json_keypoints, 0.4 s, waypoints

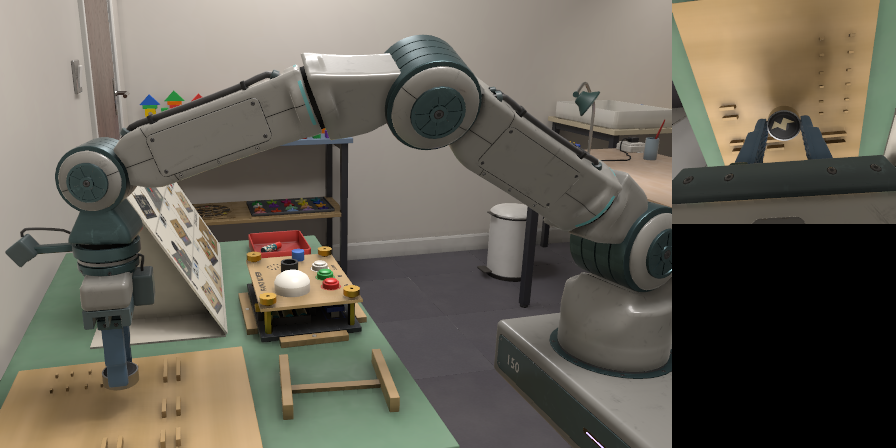R 716 -15 62, 0 0 -100, -3 -100 0, 38. Base. Camera 640 665 423, -25 -93 -29, -97 26 0
{"arm": {"points": [716.1, -15.0, 182.2, 717.4, 13.6, 62.1, 715.6, -44.6, 62.3]}, "base": [0.0, 0.0, 0.000]}

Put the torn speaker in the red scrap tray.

{"arm": {"points": [643.7, -112.0, 241.5, 646.0, -102.5, 121.5, 641.3, -121.9, 121.6]}}
